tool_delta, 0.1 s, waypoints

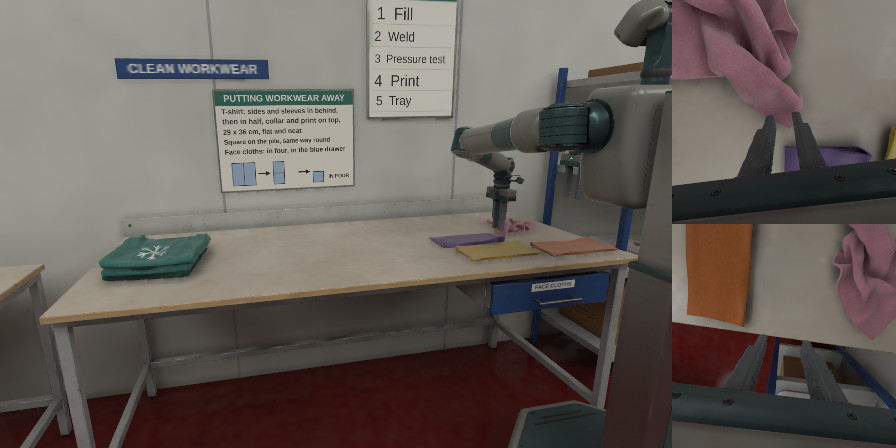R 965 313 1661, 0 100 0, -21 0 98, 49. L 689 452 1708, -1 100 0, 34 0 -94, 25. Base. Camera 1285, 0 24 97, 100 2 0

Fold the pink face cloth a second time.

R500501501499500500500 L499503503500500491500 B500500500
